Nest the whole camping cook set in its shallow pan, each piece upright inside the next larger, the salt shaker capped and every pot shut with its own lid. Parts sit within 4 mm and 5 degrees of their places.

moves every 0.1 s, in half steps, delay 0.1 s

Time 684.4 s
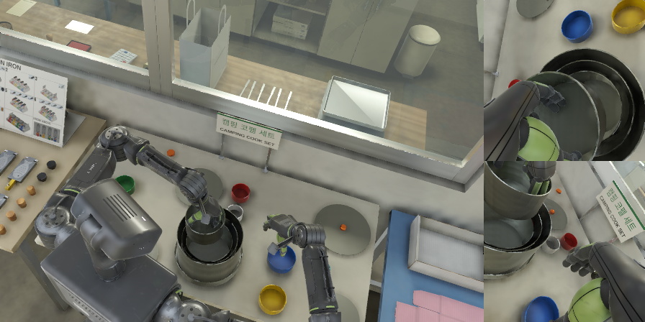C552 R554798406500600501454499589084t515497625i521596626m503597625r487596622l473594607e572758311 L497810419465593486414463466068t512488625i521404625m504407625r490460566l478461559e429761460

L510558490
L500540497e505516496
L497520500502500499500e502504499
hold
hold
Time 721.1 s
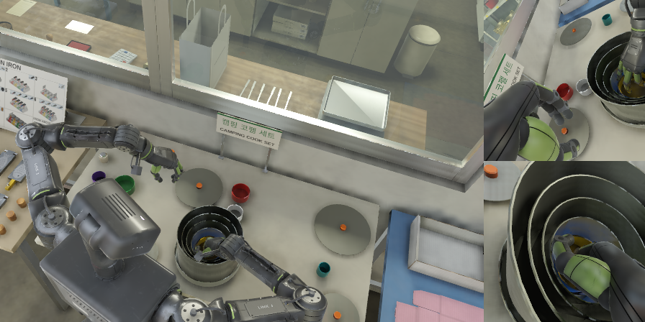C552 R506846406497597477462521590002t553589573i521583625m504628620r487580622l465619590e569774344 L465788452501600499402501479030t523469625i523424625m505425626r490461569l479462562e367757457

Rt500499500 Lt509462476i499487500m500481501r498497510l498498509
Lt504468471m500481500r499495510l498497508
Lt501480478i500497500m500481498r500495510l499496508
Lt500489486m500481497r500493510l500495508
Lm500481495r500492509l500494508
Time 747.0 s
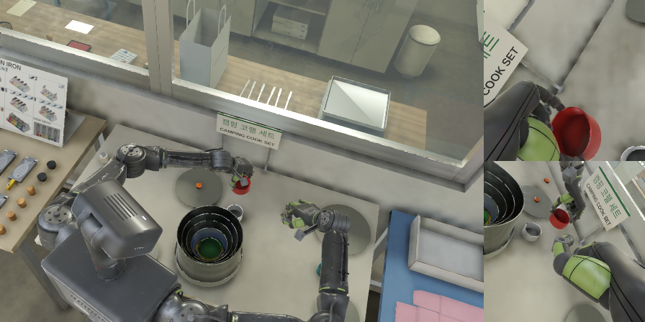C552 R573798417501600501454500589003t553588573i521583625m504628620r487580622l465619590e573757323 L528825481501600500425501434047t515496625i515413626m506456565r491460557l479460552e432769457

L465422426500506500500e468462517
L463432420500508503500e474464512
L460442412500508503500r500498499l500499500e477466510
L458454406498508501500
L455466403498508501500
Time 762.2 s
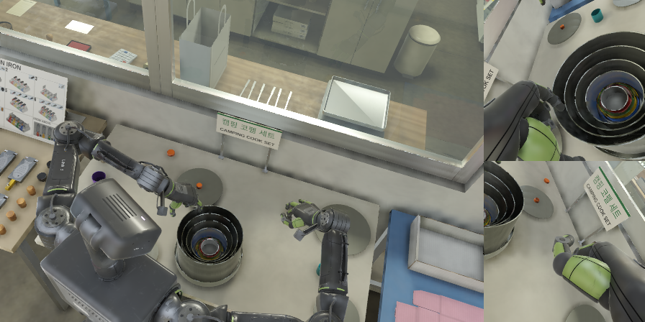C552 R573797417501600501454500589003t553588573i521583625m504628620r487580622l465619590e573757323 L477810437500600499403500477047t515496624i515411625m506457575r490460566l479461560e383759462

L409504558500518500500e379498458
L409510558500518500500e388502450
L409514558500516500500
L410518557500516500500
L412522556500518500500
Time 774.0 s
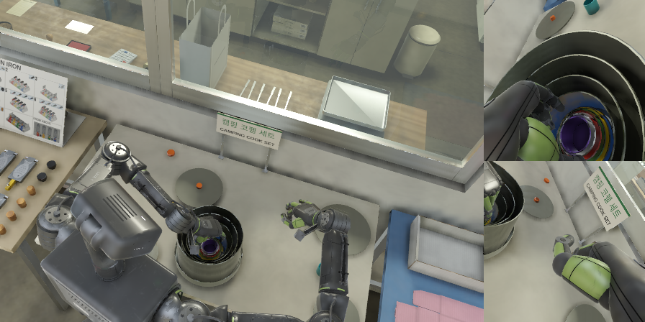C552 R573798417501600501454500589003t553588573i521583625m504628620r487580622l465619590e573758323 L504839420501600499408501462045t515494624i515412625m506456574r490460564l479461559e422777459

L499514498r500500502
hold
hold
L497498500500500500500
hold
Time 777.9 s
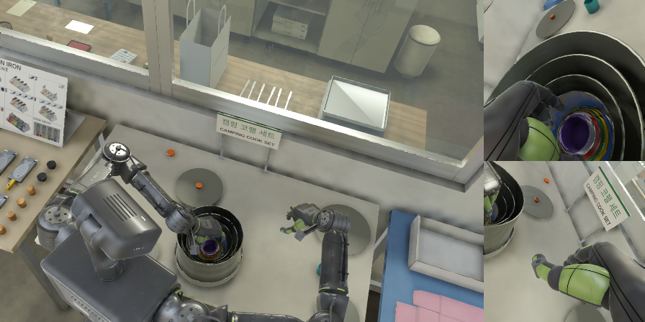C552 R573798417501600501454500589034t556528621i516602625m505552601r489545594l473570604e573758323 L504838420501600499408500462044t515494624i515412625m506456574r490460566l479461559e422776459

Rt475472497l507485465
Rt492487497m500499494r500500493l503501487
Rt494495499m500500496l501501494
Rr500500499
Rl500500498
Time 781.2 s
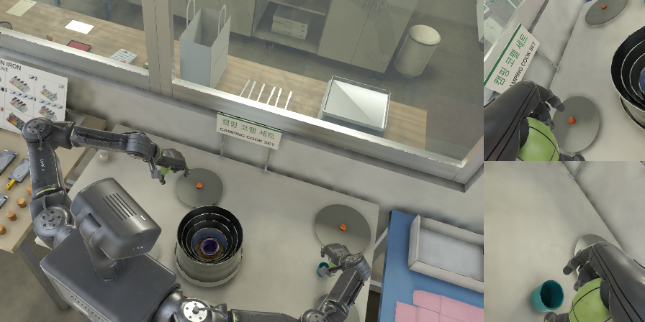C552 R608843408501600501478500598038t515510624i515584625m506544574r490540566l479539560e571775329 L470798460501600499411500455044t515494624i515412625m506456574r490460566l479461559e372752458

R497520500
R497524500
R498520497
R496512498
hold
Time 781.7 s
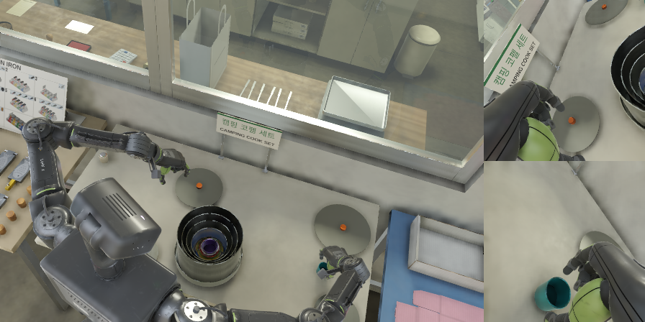C552 R608849408500600500478500598038t515510624i515584625m506544574r490540566l479539560e570778330 L470798460501600499411500455044t515494624i515412625m506456574r490460566l479461559e372752458

hold
hold
Rt500513500i500488500
hold
Rt500512500i500488500
Rt500501500i500498500
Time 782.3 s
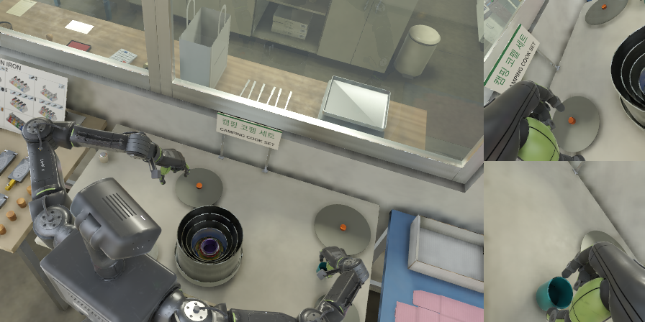C552 R608849408501600500478500598025t515520624i515575626m506544574r490540566l479539560e570778330 L470798460501600499411500455044t515494624i515412625m506456574r490460566l479461559e372752458

Rt500505499i501493499m500500498r500500498l500500498
Rt501511497i502488497m500500497r500500497
R499490498t501513497i501487497m500500497r500500497l501500497
R499476498t501515497i501486497m500500497r500500497
R493460501m500500497r500500497l501500497
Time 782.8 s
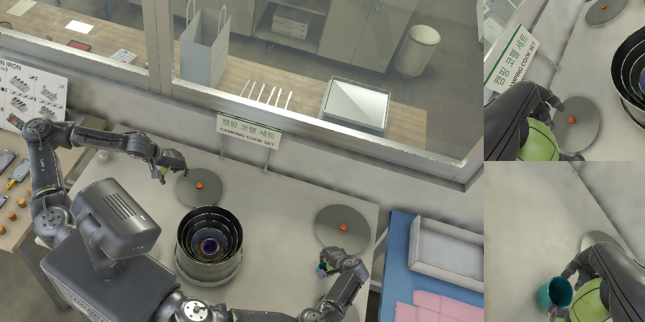C552 R608848408501600500478500598024t515520624i515573625m506544571r490540563l479539557e570777330 L470798460501600499411500455044t515494624i515412625m506456574r490460566l479461559e372752458

R486444501m500500497r500500497
R470432503m500500497r500500497l500500498e509462473
R448422505500498500500m500500497r500501497l500500498e510458467
R431422506500496500500e505462461
R421426508500496500500m500500497r500501498l500501498e503464468
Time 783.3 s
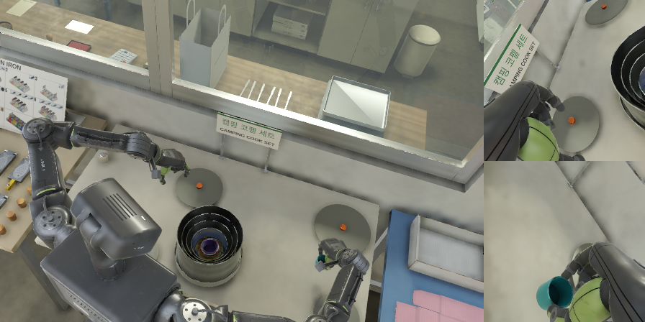C552 R600831409501600501477500597024t515520624i515573625m506544567r490540559l479539553e572768320 L470798460501600499411500455044t515494624i515412625m506456574r490460566l479461559e372753458

R413434509498496501500
R409438510500496503500
R405444511501496502500m500501498r499501499l500501499
R403448512500496500500
R402452510500494500500
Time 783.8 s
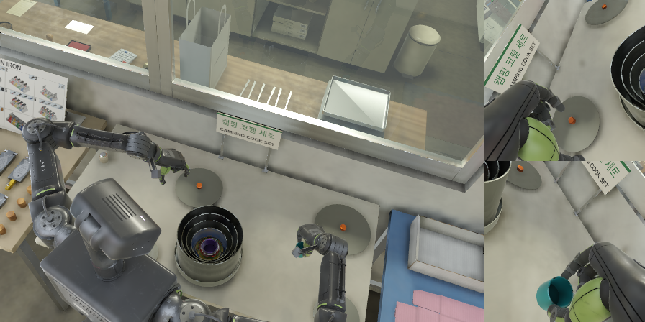C552 R576815412501600501474499596024t515520624i515573625m506544563r490541557l478541552e572761315 L470798460501600499411500455044t515494624i515412625m506456574r490460566l479461559e372753458

R400456512r500502499l500501499
R397462511498496501500
R397466511498494501500e505484526
R396472512e503482530
R393476512501496502500
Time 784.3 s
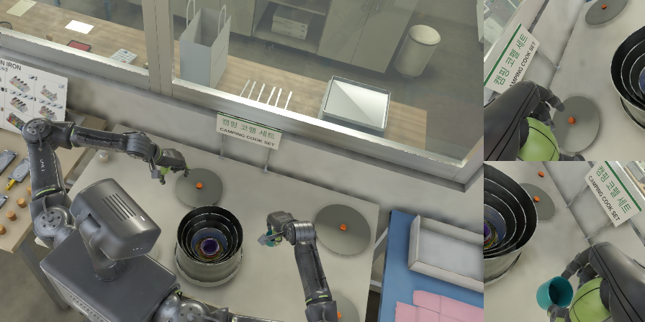C552 R549805415501600500469500595024t515520624i515573625m506545563r490543556l478542551e573757320 L470798460501600499411500455044t515494624i515412625m506456574r490460566l479461559e372752458

R392486511501494502500 L499498498
R393494512500494500500
R395508511500496500500
R397522511500496500500
R408542508500496500500
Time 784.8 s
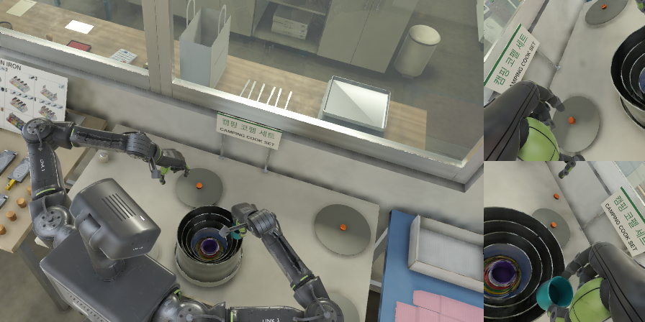C552 R520804418501600501465500594024t515520624i515573625m506545563r490543556l478542551e572758336 L470798460501600499411500455044t515494624i515412625m506456574r490460566l479461559e372752458

R422564507501496502500e486526564
R442578504e487536548
R466582501500498500500e491552527
R483570498e493546513
R495554496
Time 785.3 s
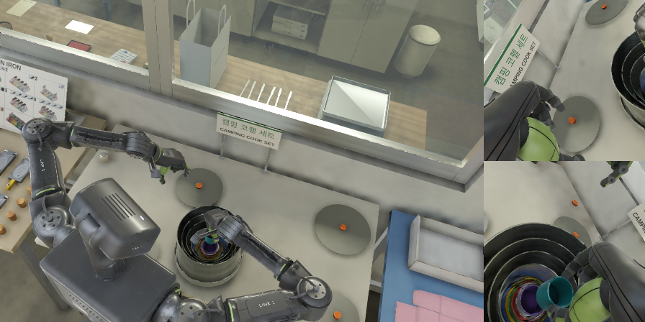C552 R503823420501600500462500593024t515520624i515573625m506545563r490543556l478542551e569768347 L470798460501600499411500455044t515494624i515412625m506456574r490460566l479461559e372752458

R500532497
hold
hold
hold
hold
R500498497
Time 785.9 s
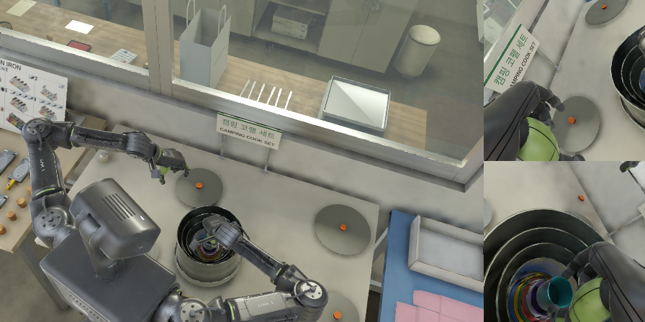C552 R503829420501600500462500593024t515520624i515573625m506545563r490543556l478542551e569770347 L470798460501600499411500455044t515494624i515412625m506456574r490460566l479461559e372753458

R503500498
hold
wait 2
R498502497500500503500
R496508495498500504500
R499518496
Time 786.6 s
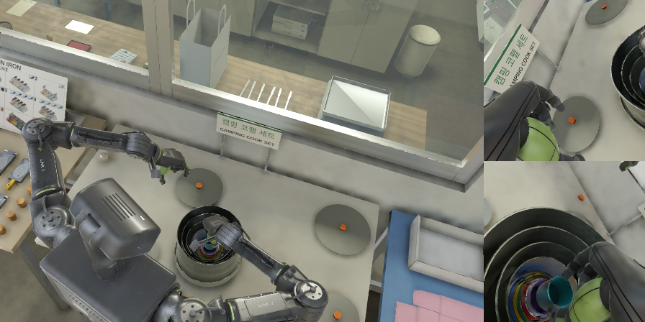C552 R503830420499600500462500593024t515520624i515573625m506545563r490543556l478542551e569771346 L470798460501600499411500455044t515494624i515412625m506456574r490460566l479461559e372753458

R499526498
R499530498501500502500
R499532498
R500526497
R500518497
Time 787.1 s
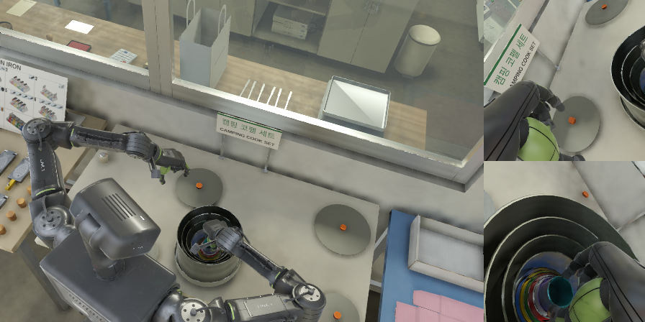C552 R503838420498600500462499593024t515520624i515573625m506545563r490543556l478542551e568776346 L470798460501600499411500455044t515494624i515412625m506456574r490460566l479461559e372753458

R499508498
hold
R499498498
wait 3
Rt501508499i501493499
R500496497t500499500i500499500
R500492497t500498500i500502500
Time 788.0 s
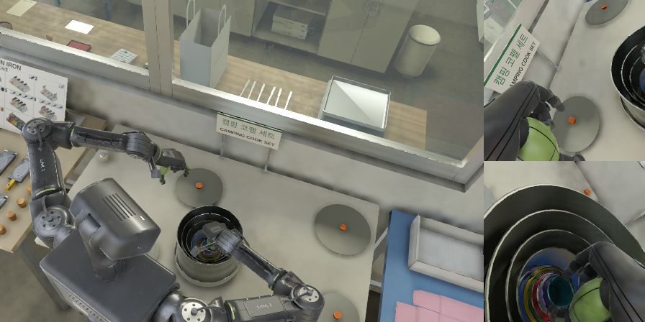C552 R503839420498600500462499593025t515519624i515574625m506545563r490543556l478542551e568777346 L470798460501600499411500455044t515494624i515412625m506456574r490460566l479461559e372753458

R500488500t500496500i500504500
R499484498t500494500i500507500m500499503r500499502l500499501
R499480498t500494500i500506500m500499507r500497504l501497503
R500486497t500496500m500498507r500499505l500499504
Rm500500506r500499503l500499503
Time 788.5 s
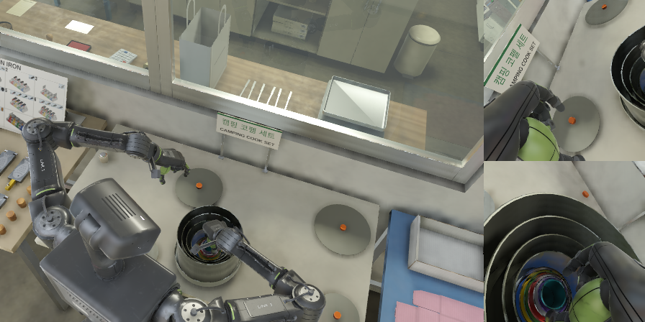C552 R503836420498600500462499593035t515512624i515581625m506543569r490541559l478540553e568775346 L470798460501600499411500455044t515494624i515412625m506456574r490460566l479461559e372753458

Rm500500505r500500502l501499506
Rr500500502
Rr500500502
Rr500500502
Rm500500501r500500502
R499500498r500500502
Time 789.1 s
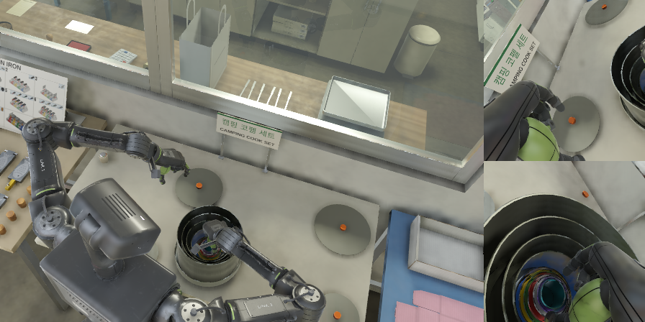C552 R503836420498600500462499593036t515511624i515582625m506543574r490541564l479539559e568775346 L470798460501600499411500455044t515494624i515412625m506456574r490460566l479461559e372753458

Rr500500502
hold
Rr500499501
hold
R500488497 L498502507500496500500t500495500i500506500
R504468499 L494510525500492500500
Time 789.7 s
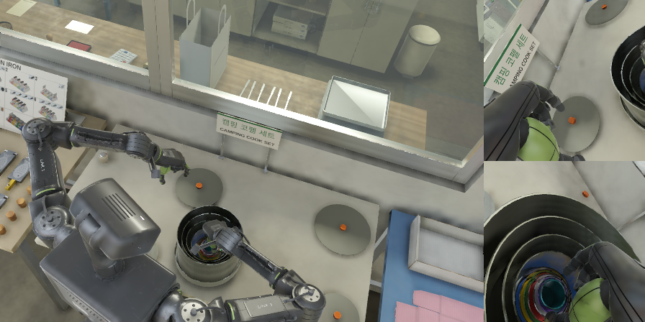C552 R503836420498600500462499593036t515511624i515582625m506543574r490540566l479539559e568775346 L470798461501600499411500454043t515493624i515414625m506456574r490460566l479461559e372753458

R515446503500496500500e508460497 L491522547502486499500i500506500
R532430508500492500500e511442489 L489532567502480499500t500496500i500505500
R548422513500488500500 L486540579500476500500t500496500
R563424517502486499500 L486542587500474500500
R572430520502484499500 L486544587500472500500t500497500i500504500
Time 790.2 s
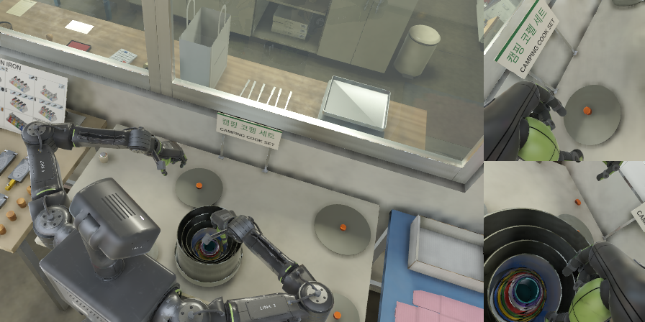C552 R514818423499600500455499589036t515511624i515582625m506543574r490540566l479539559e571762341 L466808480501600499421500438032t515486624i515422625m506456574r490460566l479461559e371757458

R577438521500482500500 L486544587502472499500t501488499i501513499m500500497r500500498l500500498
R580442522500480500500 L485544585503474500500t500497500i500504500m500500499r500501500l500501500
R582446520500480500500 L485546585503474500500t500502500i499495500m500500501r500500501l500500501e522510508
R582450520502480499500 L485548585502472499500
R580456522502480499500 L485546585502474499500
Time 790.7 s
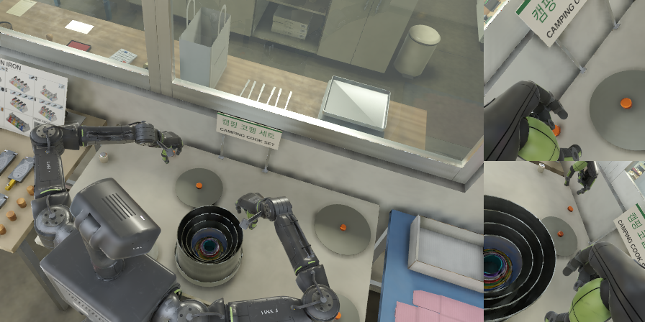C552 R536803430499600501440499580036t515511624i515582625m506543574r490540566l479539559e572757339 L462821504501600499440500420029t515483624i515423625m506457574r490460566l479461560e375761460

R568464519500484497500 L485548582502474499500i500499500
R550476512499488498500 L485552582502474499500
R531484507500492500500 L487554581502476499500
L487556578503476500500
L490560571503478500500
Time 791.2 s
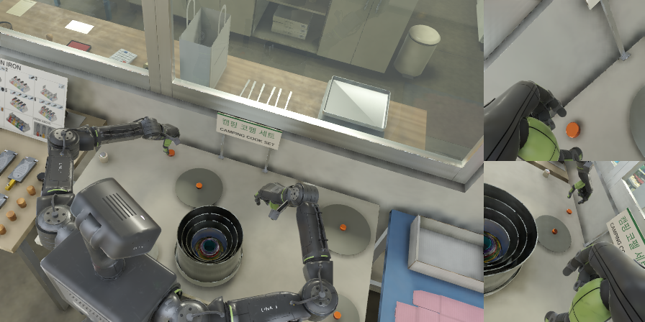C552 R548797433499600501432499574036t515511624i515582625m506543574r490540566l479539559e571757343 L458837527501600500460500408030t515485624i515422625m506456575r490460566l479461560e387769462

L491564560502480499500
R500498497 L493560541502486499500
L498550517e542524498
L501532502e527514499
L500510497
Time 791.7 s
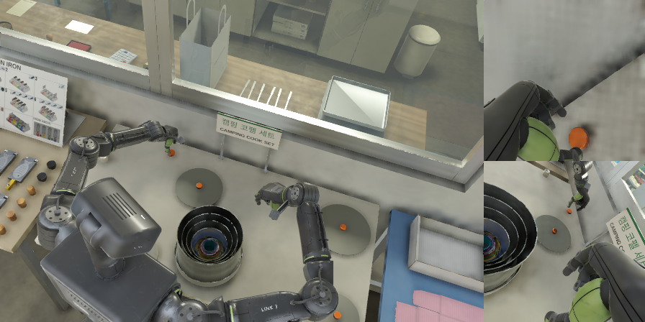C552 R548797433500600501433499574036t515511624i515582625m506543574r490540566l479539559e571757342 L456851537501600500469501405030t515485624i515422625m506456575r490460566l479461560e398776462

hold
hold
hold
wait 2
L502496496
hold
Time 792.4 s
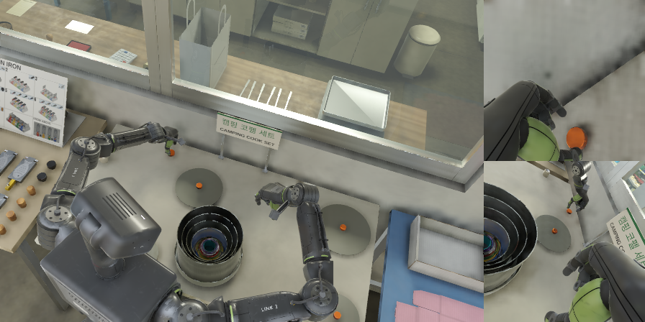C552 R548797433500600501433499574036t515511624i515582625m506543574r490540566l479539559e571757342 L456852537501600500469501405030t515485624i515422625m506456575r490460566l479461560e398776462

hold
hold
L494510495500500503500
L489522493
L492528493500498503500
L498524497
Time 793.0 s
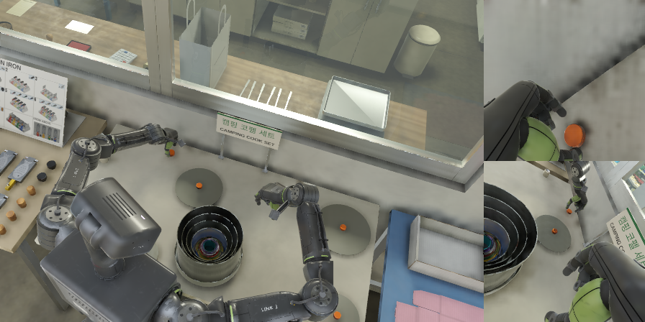C552 R548797433500600501433499574036t515511624i515582625m506543574r490540566l479539559e571757342 L455855536500600500469500405030t515485624i515422625m506456575r490460566l479461560e399778462

L500514497500500500500
hold
hold
Lt500494500i500505500
Lt500488500i500511500
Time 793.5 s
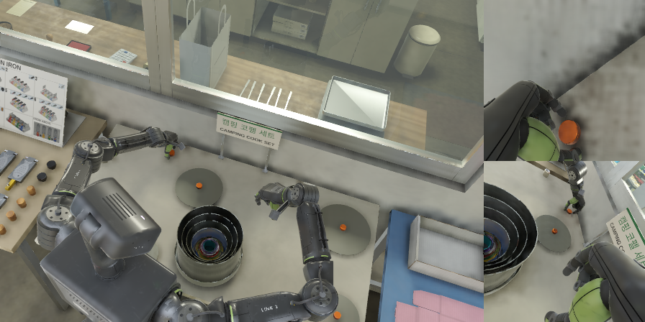C552 R548797433500600501433499574036t515511624i515582625m506543574r490540566l479539559e571757342 L455858536499600500470500405029t515484624i515423625m506456575r490460566l479461560e400779461

Lt500488500i500512500
Lt500490500i501511500
Lt500498499i501504499m500500499r500500499l500500499
Lt501493498i502509498m500500497r500500497l500500498
Lt501488496i502513496l501500497
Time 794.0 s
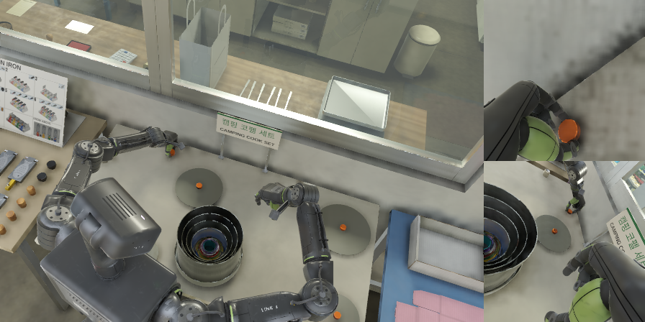C552 R548797433500600501433499574036t515511624i515582625m506543574r490540566l479539559e571757342 L455858536499600500470500405016t515474624i515431625m506456573r490460565l478461559e400779461

Lm500500497r500500497
L499496496t501487497i501514497m500500497r500500497l501499497
L499486496m500500497r500500497
L496472498m500500497r500500497l500500498
L479462496500506500500m500500497r500500497l500500498
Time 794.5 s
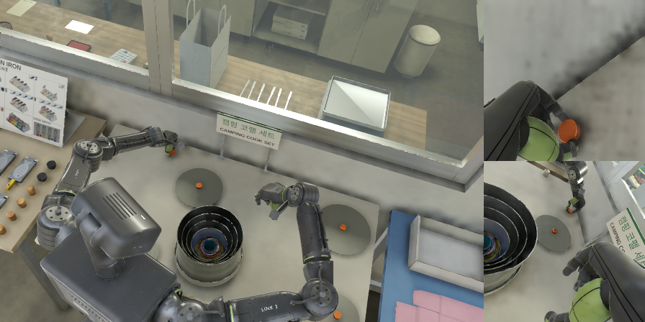C552 R548797433500600501433499574036t515511624i515582625m506543574r490540566l479539559e571757342 L455855536499600500470500405015t515474624i515432625m507456568r490460561l479460555e398778462

L459460489500512500500
L432460484500520500500m500500497r500499497l500499498
L413464479499526498500
L402470478499528498500
L400474476499530498500m500499498r499499499l500499498
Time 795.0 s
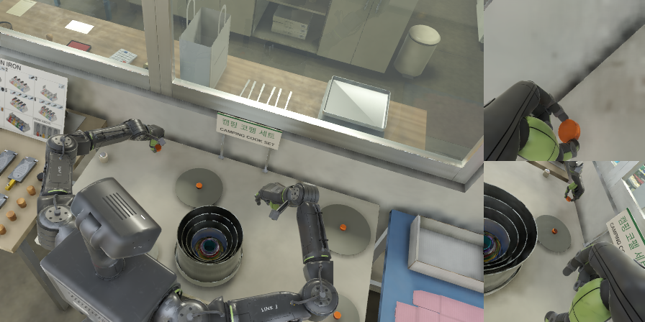C552 R548797433500600501433499574036t515511624i515582625m506543574r490540566l479539559e571757342 L436846532499600500452500412015t515474624i515432625m507456565r490459557l479459552e375772459

L400478476499532498500
L400480476500532500500
L400480476500532500500r500498499
L399484477498532501500
L399488477499532498500
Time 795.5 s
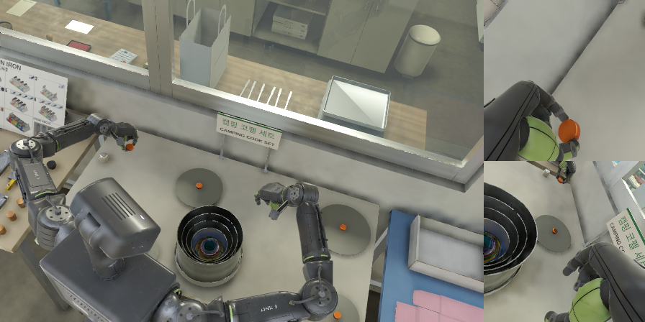C552 R548797433500600501433499574036t515511624i515582625m506543574r490540566l479539559e571757343 L409841526499600500429500429015t515474624i515432625m507455563r490457556l478458551e355769449

L403492476499530498500
L416498479500528500500
L432508484500524500500
L460520488500514500500e500502500
L485528494
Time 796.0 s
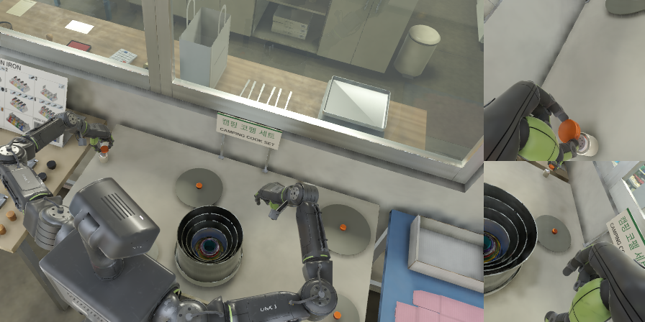C552 R548797433500600501433499574036t515511624i515582625m506543574r490540566l479539559e571757343 L388843521499600500415499447015t515474624i515432625m507455563r490457556l478458550e349768444

L499516498
L500506497
hold
hold
hold
hold
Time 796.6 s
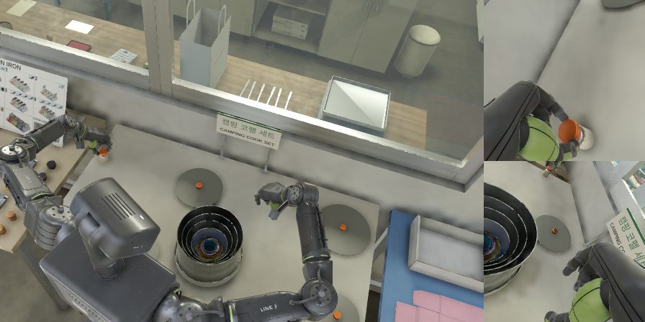C552 R548797433500600501433499574036t515511624i515582625m506543574r490540566l479539559e571757343 L388845522499600500415499447015t515474624i515432625m507455563r490457556l478458550e350769444

L503496498
hold
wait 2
L499496496503500500500t502476493i504524492m500500501r500501501l500500501
L498498494507500499500t504463484i507536483
L495502494507500499500t505459481i508540480
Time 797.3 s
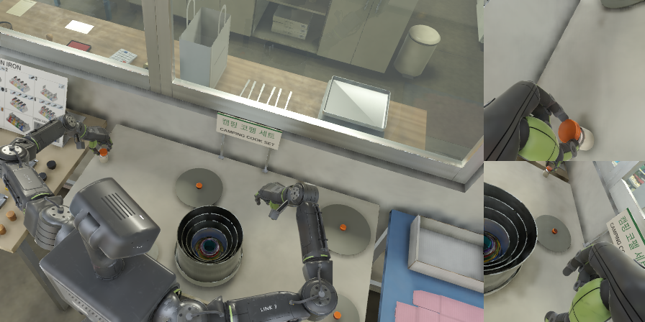C552 R548797433500600501433499574036t515511624i515582625m506543574r490540566l479539559e571757343 L388845521499600501415500447014t515473624i515432625m507455564r490457556l478458551e349769443

L495506496506500501500t505458480i508541479m500500499r500499500
L498512497504500499500r500499499
R500498497 L502516496i508542478
L502514499
L500512497
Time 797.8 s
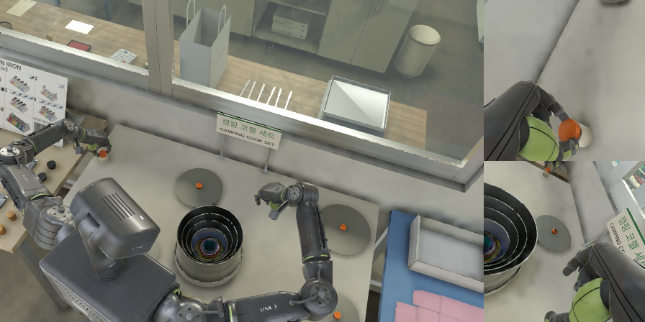C552 R548797433500600501433499574036t515511624i515582625m506543574r490540566l479539559e571757343 L387849521500600505415503447013t515472624i515432625m507455563r490457556l478458551e349770443

L500518497
L500524497
L500530497
L499534496
hold
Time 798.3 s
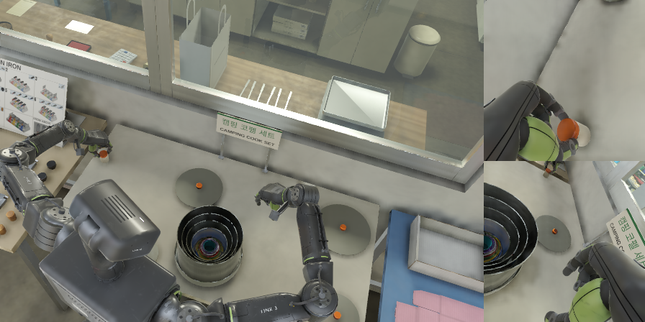C552 R548797433500600501432499574036t515511624i515582625m506543574r490540566l479539559e571757343 L387850522500600507416504446013t514472624i515432625m507455563r490457556l478458551e350771444

hold
hold
L499514496t505465485i506536484l500500499
L499504496t504470489i505531488
L499494496t504474491i504528491
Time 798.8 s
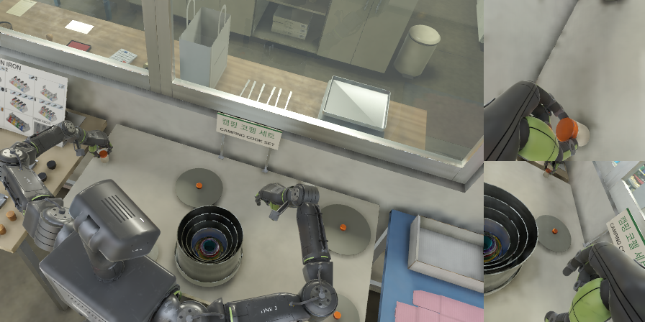C552 R548797433500600501433499574036t515511624i515582625m506543574r490540566l479539559e571757343 L387850522500600506415503447013t514472624i515432625m507455563r490457556l478458551e349771443

L499486496t503476492i504525492
L499480496t503478493i504523493
L499474496t501482495i503519495
L502476496500500500500t501483496i502518495
L500482497
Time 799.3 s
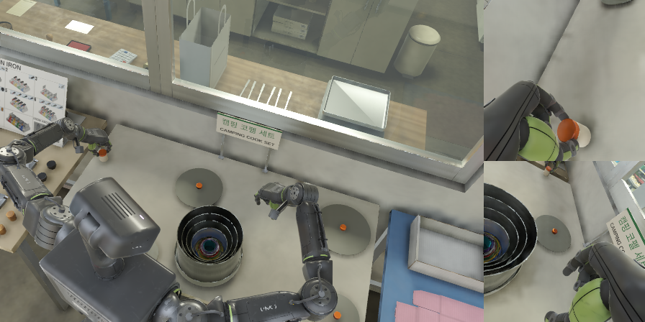C552 R548797433500600501433499574036t515511624i515582625m506543574r490540566l479539559e571757343 L387846521499600505415502447015t514474624i515433626m507455563r490457556l478458550e348769442

L500490497t502482495i503517495
hold
hold
hold
L500496497
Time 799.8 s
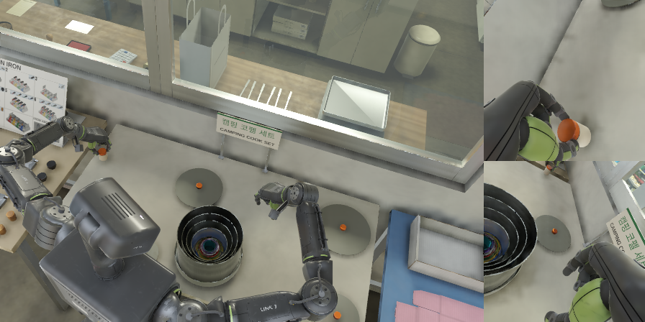C552 R548797433500600501433499574036t515511624i515582625m506543574r490540566l479539559e571757343 L387845521499600505415502447015t514474624i516432626m507455563r490457556l478458550e347768442

L500492497
L500478497t502483495i502516495
L504458495
L517438482t501484496i501515496
L534428466t502485496
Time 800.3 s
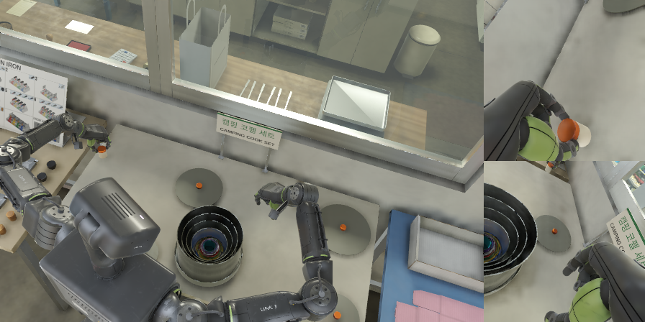C552 R548797433500600501433499574036t515511624i515582625m506543574r490540566l479539559e571757343 L389837520500600505415502447015t514474624i516432625m507455563r490457556l478458550e345765440

L550428451
L561434442498500501500
L568440437
L573446434
L573452431
